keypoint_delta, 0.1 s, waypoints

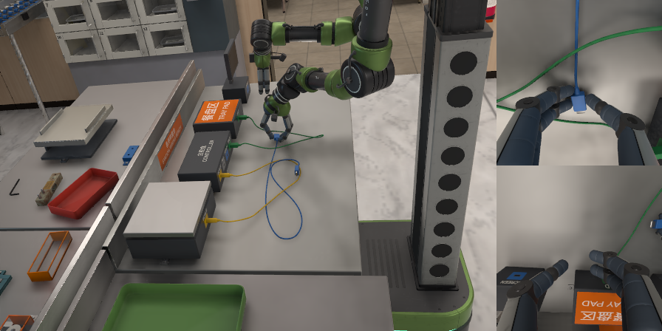R -51 755 1610, -8 100 -1, 2 0 -100, 30, tips 0 -25 145, 12 23 147, -12 23 147. L -23 848 1412, -12 99 3, -96 -12 26, 16, tips 0 17 145, 12 -16 147, -12 -17 146. Base. Camera 866, -8 56 82, 99 14 0

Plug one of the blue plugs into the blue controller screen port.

R499500501502501503502500494t500500500i500500500m500500500 L475504506544507488536495490t500499500i500504500m500504500 B500500500
